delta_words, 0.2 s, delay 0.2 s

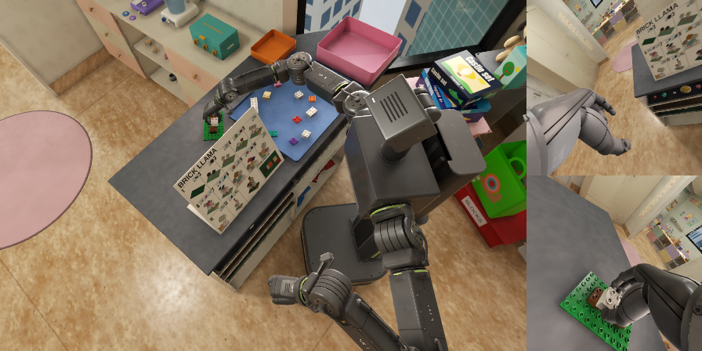R -282 1091 824, 1 100 0, -100 1 -9, 26, tips 13 19 104, 19 58 105, 5 58 105, -9 35 47, -18 35 43. L 7 828 89, 0 100 0, 99 0 -17, 30, tips 13 -10 104, 12 -69 105, 5 -37 63, -8 -34 55, -17 -32 50. Base. Camera 1157, -5 89 45, 100 6 0

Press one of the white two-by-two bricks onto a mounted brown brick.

R left 14 down 22 near 10 cw 1 close 15t502521494i499489497m500490496r500500500l500500500 L right 1 tipaway 0 open 1t499500501i500500500m500500500r500500499l500500500 B500500500
